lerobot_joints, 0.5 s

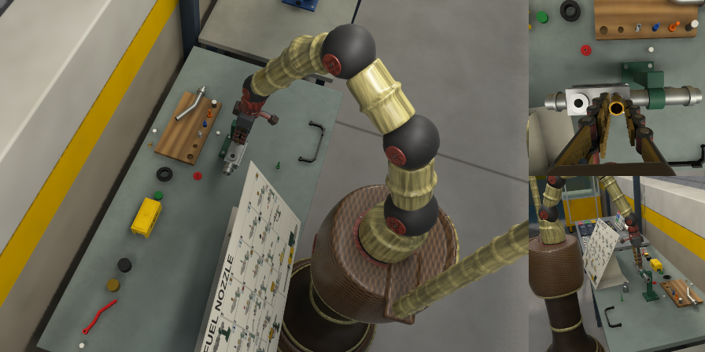R joints 32 25 30 97 9 21 -36, 520 -291 227, 13 -2 -99, -8 -100 1, 21. Torso joints 424. Base. Camera 374 526 1556, 2 -46 -89, -97 -23 9
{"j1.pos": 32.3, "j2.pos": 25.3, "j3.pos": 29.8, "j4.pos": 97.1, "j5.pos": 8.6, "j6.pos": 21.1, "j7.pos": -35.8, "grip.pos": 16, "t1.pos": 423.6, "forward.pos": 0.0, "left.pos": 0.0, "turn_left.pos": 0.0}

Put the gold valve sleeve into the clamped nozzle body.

{"j1.pos": 30.9, "j2.pos": 29.0, "j3.pos": 26.6, "j4.pos": 93.0, "j5.pos": 0.6, "j6.pos": 30.9, "j7.pos": -27.1, "grip.pos": 13, "t1.pos": 423.6, "forward.pos": 0.0, "left.pos": 0.2, "turn_left.pos": 0.0}
